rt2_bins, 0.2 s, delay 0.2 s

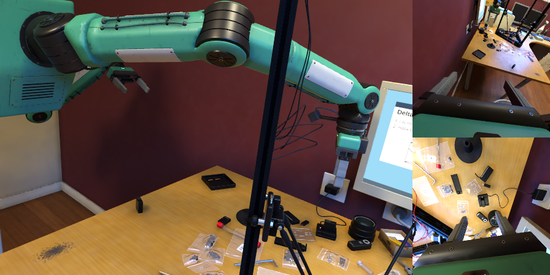R 491 -814 180, 0 1 -100, 94 33 0, 65. L 489 7 257, 3 -88 -47, -99 -7 8, 110. Camera -332 -1020 509, 74 59 -31, 64 -76 9

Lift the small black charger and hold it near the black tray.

0 128 129 115 128 128 128 104 128 128 114 128 128 128 0
